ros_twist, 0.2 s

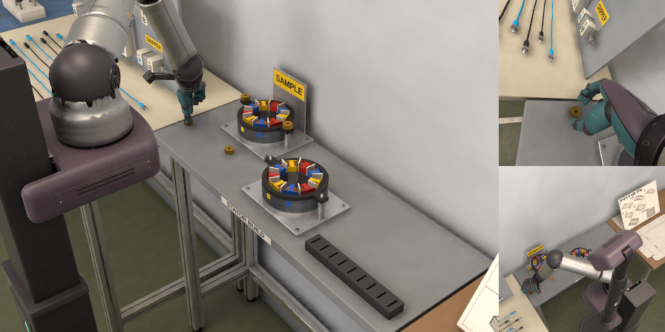R 466 395 886, 0 0 -100, 50 87 0, 39, tips 15 20 124, 24 74 125, 6 74 125, -10 40 66, -22 39 60. Base. Camera -268 -969 1806, 46 67 -58, 81 -58 -2

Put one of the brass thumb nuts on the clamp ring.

twist: {linear: {x: 0.000, y: 0.000, z: -0.045}, angular: {x: 0.00, y: 0.00, z: 0.00}}
gripper: {position: 0.038}
thumb: {thumb_x: 0.000, thumb_y: 0.000, thumb_z: 0.000}
index: {index_x: 0.000, index_y: 0.000, index_z: 0.000}
middle: {middle_x: 0.000, middle_y: 0.000, middle_z: 0.000}
ring: {ring_x: 0.000, ring_y: 0.000, ring_z: 0.000}
little: {little_x: 0.000, little_y: 0.000, little_z: 0.000}
cmd_vel: {linear: {x: 0.000, y: 0.000}, angular: {z: 0.00}}
